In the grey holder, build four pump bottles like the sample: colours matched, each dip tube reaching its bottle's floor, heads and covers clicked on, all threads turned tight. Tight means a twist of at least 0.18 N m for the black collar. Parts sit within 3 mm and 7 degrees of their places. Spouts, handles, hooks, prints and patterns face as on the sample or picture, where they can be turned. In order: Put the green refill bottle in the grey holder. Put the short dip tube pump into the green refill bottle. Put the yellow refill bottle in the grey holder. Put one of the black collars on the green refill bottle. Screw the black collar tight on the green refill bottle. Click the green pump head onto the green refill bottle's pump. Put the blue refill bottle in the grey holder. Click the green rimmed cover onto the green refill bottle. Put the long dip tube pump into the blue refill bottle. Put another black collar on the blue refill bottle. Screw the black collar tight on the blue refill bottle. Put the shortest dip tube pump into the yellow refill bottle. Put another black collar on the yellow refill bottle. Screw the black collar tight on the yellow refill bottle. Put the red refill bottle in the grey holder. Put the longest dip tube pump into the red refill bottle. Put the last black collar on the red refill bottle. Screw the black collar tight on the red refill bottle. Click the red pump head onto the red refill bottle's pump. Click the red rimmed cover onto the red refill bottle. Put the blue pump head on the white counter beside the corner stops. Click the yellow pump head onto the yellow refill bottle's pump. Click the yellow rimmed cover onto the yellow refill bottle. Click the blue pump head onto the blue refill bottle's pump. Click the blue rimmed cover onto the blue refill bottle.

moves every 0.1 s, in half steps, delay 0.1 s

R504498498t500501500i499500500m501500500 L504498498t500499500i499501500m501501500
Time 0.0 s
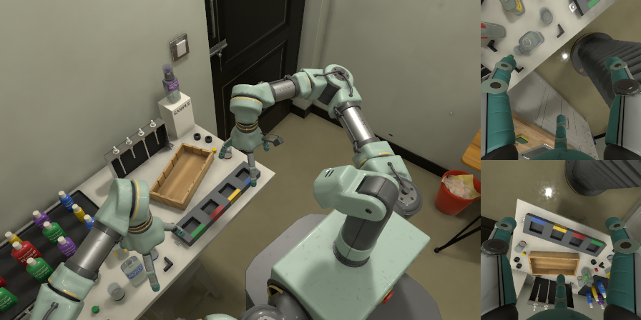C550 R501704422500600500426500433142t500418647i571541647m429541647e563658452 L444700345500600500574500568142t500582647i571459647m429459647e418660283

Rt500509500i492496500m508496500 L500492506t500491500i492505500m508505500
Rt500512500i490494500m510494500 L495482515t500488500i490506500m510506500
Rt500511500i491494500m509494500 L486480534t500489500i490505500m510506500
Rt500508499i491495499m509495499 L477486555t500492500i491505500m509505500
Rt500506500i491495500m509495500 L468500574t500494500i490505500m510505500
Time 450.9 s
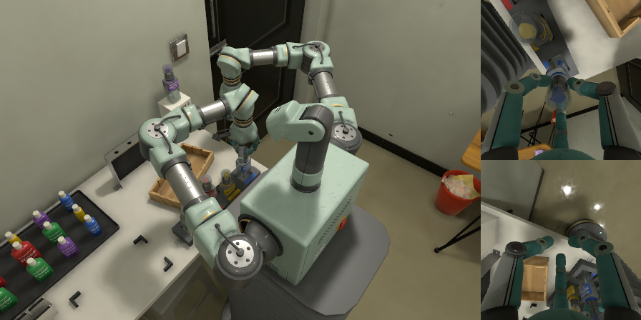C550 R488730503500600500572500430028t500478647i519511646m481511647e558672505 L498727449499600500420500561027t500519644i523488644m482490644e445663405

hold
L500512496
L500496496i466518480m529517481
L500494496
hold
Li466518478m530517479
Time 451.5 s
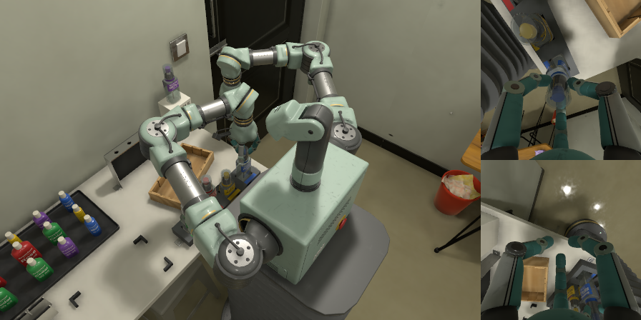C550 R488731504500600500572500430028t500478647i519511646m481511647e558672505 L498727450499600499421500561028t500519645i523488645m482490644e445662405

hold
hold
hold
L501496497t500481490i474515485m524513485
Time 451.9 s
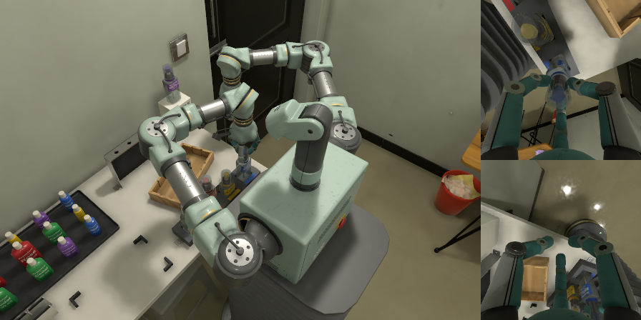C550 R488730504500600500572500430028t500478647i519511646m481511647e558671505 L498727449499600499421500561028t500519645i522488645m482490644e445662405

L501490497t500493497i490505496m509505496
L500476496t500501500i501500500m499500500
L500458496t500502500i502499500m499499500
L500432496t500503500i502499500m498499500
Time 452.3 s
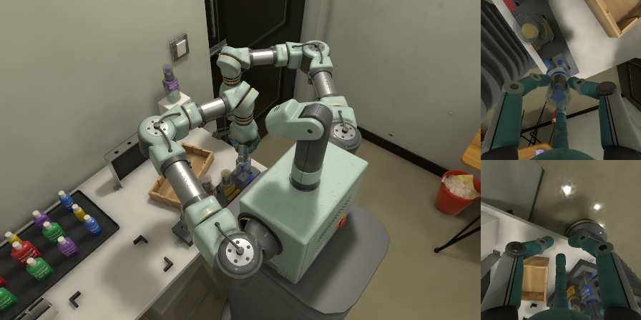C550 R488730504500600500572500430028t500478647i519511646m481511647e558671505 L498725449499600499421500561032t500522645i524487646m480489645e445662404

L500414496t500503500i503498500m497498500
L501406497t500514501i511493501m488493501
L502410495t500514501i509494501
L503424497i505496501m491494501
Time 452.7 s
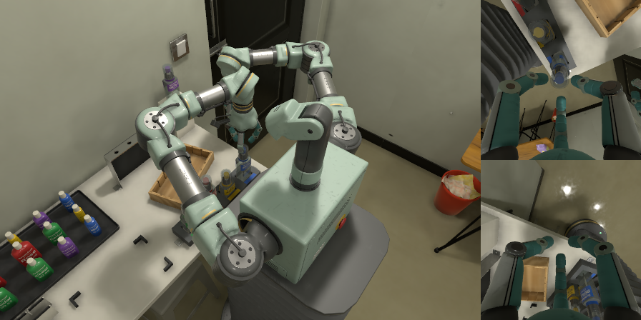C550 R488730504500600500572500430028t500478647i519511646m481511647e558671505 L498711449499600499421500561047t500530646i530483646m474485646e446652403

L500440496i501499500
L500464496t500502500
Lm499499500
hold
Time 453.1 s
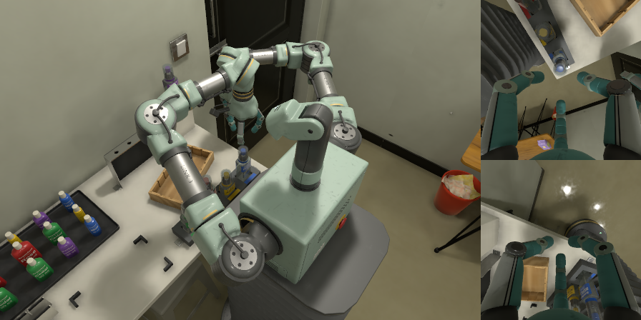C550 R488730504500600500572500430028t500478647i519511646m481511647e558671505 L498701449499600499421500561060t500538646i533481647m468481646e448645401

L501498497
hold
hold
hold
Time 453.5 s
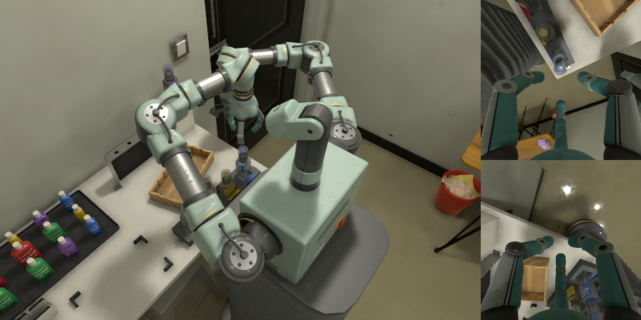C550 R488730504500600500572500430028t500478647i519511646m481511647e558671505 L498701449499600499421500561060t500538646i533481647m467481646e448645401

hold
hold
hold
hold
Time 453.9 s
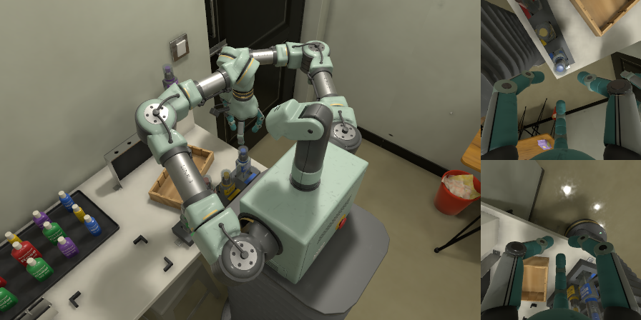C550 R488730504500600500572500430028t500478647i519511646m481511647e558671505 L498701449499600499421500561060t500538646i533481647m467481646e448645401

done
